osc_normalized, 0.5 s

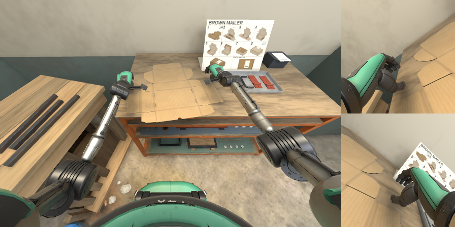R 765 -242 40, 52 8 -85, 84 13 53, 45, tips 15 17 124, 21 77 125, 4 77 125, -12 78 122, -28 79 109. L 693 231 47, 53 9 -84, -83 -13 -54, 45, tips 15 -17 124, 21 -77 125, 4 -77 125, -12 -77 122, -28 -79 109. Base. Head 0 46. Camera 138 0 495, 59 0 -81, 0 -100 0

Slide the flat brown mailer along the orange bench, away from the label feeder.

[-0.005, -0.007, -0.092, 0.000, 0.000, 0.000, 0.07, 0.000, 0.000, 0.000, 0.000, 0.000, 0.000, 0.000, 0.000, 0.000, 0.000, 0.000, 0.000, 0.000, 0.000, 0.000, -0.004, 0.000, -0.091, 0.000, 0.000, 0.000, 0.07, 0.000, 0.000, 0.000, 0.000, 0.000, 0.000, 0.000, 0.000, 0.000, 0.000, 0.000, 0.000, 0.000, 0.000, 0.000, 0.000, 0.000, 0.000, 0.000, 0.000]
